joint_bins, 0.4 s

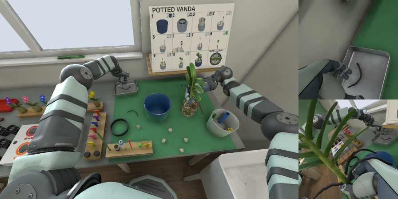R joints 91 22 64 51 -42 -100 27, 469 -66 1046, -96 20 -19, 25 92 -31, 0, tips 10 34 104, 15 39 104, 5 38 53, -9 37 47. L joints 103 22 26 46 29 -32 -38, 653 340 866, -28 -3 -96, -96 -7 28, 48, tips 12 -10 104, 20 -72 106, 5 -69 105, -9 -34 56. Torso joints 719. Base. Head 15 51. Camera 130 20 1446, 60 16 -78, 25 -97 0

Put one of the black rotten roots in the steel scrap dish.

128 128 128 128 128 128 128 0 128 128 128 128 128 128 128 128 128 128 128 128 132 128 127 131 130 127 128 149 128 128 128 128 130 128 128 128 128 128 128 128 128 128 128 128 128 128
